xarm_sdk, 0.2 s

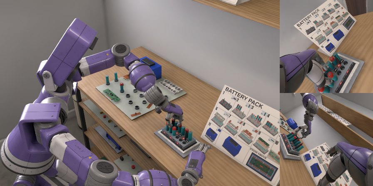R 657 -246 151, 56 48 -67, 21 71 68, 96, tips 15 -12 123, 21 106 124, 4 106 125, -13 107 122. L 595 48 102, 0 0 -100, -99 -14 0, 15, tips 15 -26 124, 15 -67 126, 7 -45 66, -10 -41 62. Base. Camera 367 -1087 1105, 4 82 -57, 100 -8 -3
right.set_servo_cartesian([656.8, -246.2, 151.0, 134.9, 17.1, 146.9])
right.set_gripper_position(850)
right.move_thumb(15.0, -12.1, 123.1)
right.move_index(21.1, 105.7, 124.2)
right.move_middle(4.0, 106.4, 125.3)
right.move_ring(-12.5, 106.8, 121.6)
left.set_servo_cartesian([595.2, 48.5, 102.0, 179.7, -0.2, -81.8])
left.set_gripper_position(133)
left.move_thumb(14.8, -25.6, 124.4)
left.move_index(14.7, -66.7, 125.6)
left.move_middle(6.9, -44.6, 66.4)
left.move_ring(-9.8, -41.1, 61.5)
base.move(0.0, 0.0, 0.0)

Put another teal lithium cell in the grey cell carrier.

right.set_servo_cartesian([656.7, -246.0, 151.2, 134.9, 17.1, 146.9])
right.move_thumb(14.9, -12.0, 123.1)
right.move_index(21.1, 105.6, 124.3)
right.move_middle(3.9, 106.3, 125.3)
right.move_ring(-12.6, 106.7, 121.6)
left.set_servo_cartesian([580.7, 73.1, 129.3, 179.7, -0.2, -81.8])
left.set_gripper_position(132)
left.move_thumb(14.9, -25.4, 124.4)
left.move_index(14.6, -67.3, 125.6)
left.move_middle(6.4, -43.3, 70.0)
left.move_ring(-9.8, -40.5, 64.9)
base.move(-0.1, 0.1, 0.0)
